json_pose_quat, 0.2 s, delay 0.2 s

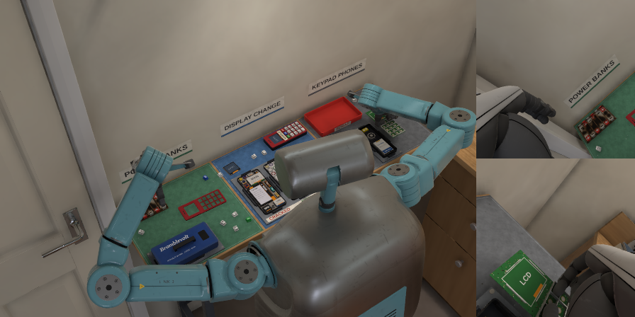R 437 -556 53, 1 -3 -100, 3 -100 3, 6, tips 18 32 106, 18 61 108, 7 44 65. L 413 299 323, 0 0 -100, -100 0 0, 96, tips 15 12 123, 21 -106 124, 4 -106 125. Base. Camera -590 612 1551, 58 -33 -74, -53 -84 -4
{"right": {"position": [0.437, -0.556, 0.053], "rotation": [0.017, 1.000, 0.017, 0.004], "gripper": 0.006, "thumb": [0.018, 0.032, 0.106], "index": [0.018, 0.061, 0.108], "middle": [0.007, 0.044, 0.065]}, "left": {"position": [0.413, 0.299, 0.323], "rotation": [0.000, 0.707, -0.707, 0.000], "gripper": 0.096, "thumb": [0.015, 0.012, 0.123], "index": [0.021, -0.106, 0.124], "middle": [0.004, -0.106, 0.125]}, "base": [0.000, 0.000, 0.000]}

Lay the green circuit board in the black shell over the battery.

{"right": {"position": [0.401, -0.529, 0.040], "rotation": [0.013, 1.000, 0.016, 0.000], "gripper": 0.000, "thumb": [0.017, 0.035, 0.105], "index": [0.019, 0.056, 0.106]}}
